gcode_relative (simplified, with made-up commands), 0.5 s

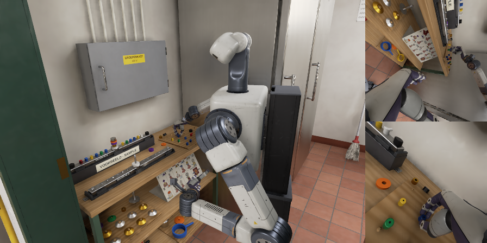R 545 -511 32, 11 -2 -99, 98 -17 12, 8, tips 15 34 124, 24 58 126, 6 57 125, -10 40 61, -21 40 55. L 215 -46 53, -29 -92 26, -64 38 66, 96, tips 15 12 123, 21 -106 124, 4 -106 125, -13 -107 122, -28 -104 102. Base. Camera -86 813 662, 38 -86 -34, -92 -39 -4

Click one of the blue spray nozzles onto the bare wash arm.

T1 G91 G1 X0.8 Y18.4 Z24.6 A0.0 B0.0 C-0.8 S0.0
T1 M100 (thumb) -0.1 1.2 0.1
T1 M100 (index) -0.3 -1.3 0.1
T1 M100 (middle) -0.6 -1.3 -0.3
T1 M100 (ring) 0.1 0.4 -2.9
T1 M100 (little) -0.7 0.8 -2.7
